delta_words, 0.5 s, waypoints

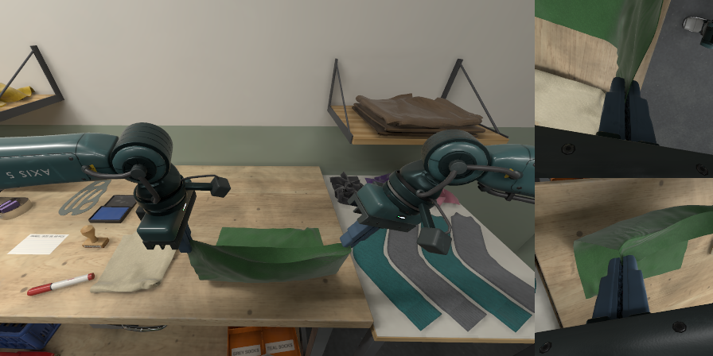R 154 325 271, -42 90 10, -90 -39 -20, 2. L -154 336 269, 0 99 11, 0 11 -99, 2. Base. Head 0 34. Camera 1201, 0 56 83, 100 0 0

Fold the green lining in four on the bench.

R down 26 near 2 tipnear 4 cw 1 tipleft 1 close 2 L down 26 near 2 tipnear 4 close 2 B500500500
